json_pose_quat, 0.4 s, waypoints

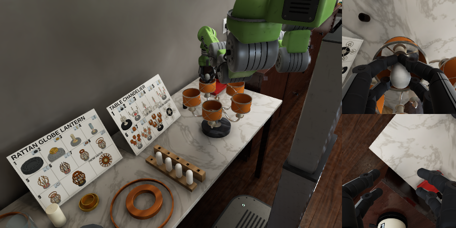R 335 -560 346, -1 1 -100, 70 71 0, 60, tips 19 -38 147, 18 38 147, -18 38 146, -18 -38 147. L 504 -232 260, -1 1 -100, -80 -60 1, 0, tips 21 4 145, 18 -8 146, -18 -4 145, -18 9 146. Base. Camera -182 807 923, 56 -59 -58, -76 -65 -8
{"right": {"position": [0.335, -0.560, 0.346], "rotation": [0.004, -0.379, -0.926, -0.001], "gripper": 0.060, "thumb": [0.019, -0.038, 0.147], "index": [0.018, 0.038, 0.147], "middle": [-0.018, 0.038, 0.146], "ring": [-0.018, -0.038, 0.147]}, "left": {"position": [0.504, -0.232, 0.260], "rotation": [0.001, 0.894, -0.449, -0.008], "gripper": 0.000, "thumb": [0.021, 0.004, 0.145], "index": [0.018, -0.008, 0.146], "middle": [-0.018, -0.004, 0.145], "ring": [-0.018, 0.009, 0.146]}, "base": [0.000, 0.000, 0.000]}

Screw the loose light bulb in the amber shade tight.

{"right": {"position": [0.335, -0.560, 0.345], "index": [0.018, 0.038, 0.146]}, "left": {"rotation": [0.004, 0.785, -0.619, -0.010], "gripper": 0.001, "thumb": [0.019, -0.001, 0.143], "index": [0.018, 0.005, 0.140], "middle": [-0.018, 0.006, 0.141], "ring": [-0.018, -0.005, 0.141]}, "base": [0.000, 0.001, -0.001]}
